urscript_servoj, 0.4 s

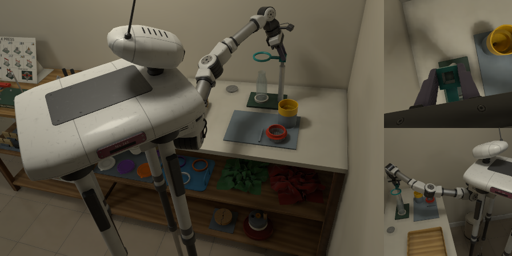R joints -52 102 74 45 76 94 46, 880 261 282, 28 -27 -92, -69 -72 -1, 31. Torso joints 661. Base. Camera -76 -905 1104, 27 72 -64, 89 -44 -12
servoj([-0.9051, 1.7822, 1.2898, 0.7909, 1.3200, 1.6431, 0.7969])
rq_move(183)
set_torso([0.661])
set_base([0.000, 0.000, 0.0000])

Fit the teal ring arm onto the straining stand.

servoj([-0.9361, 1.7368, 1.3022, 0.8583, 1.3328, 1.6007, 0.7801])
rq_move(255)
